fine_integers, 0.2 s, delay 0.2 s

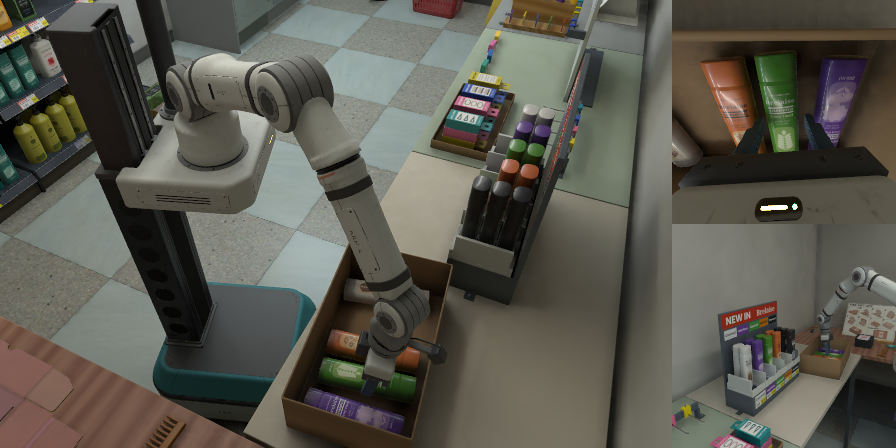R 464 -448 53, -18 2 -98, -14 -99 0, 57. Base. Camera 456 -936 937, -8 70 -71, 99 11 -1
46352,-44847,5302,-31093,2197,2789,5740,0,0,0

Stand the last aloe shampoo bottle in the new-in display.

46328,-44807,3223,-31105,2201,2767,5740,18,-1,0
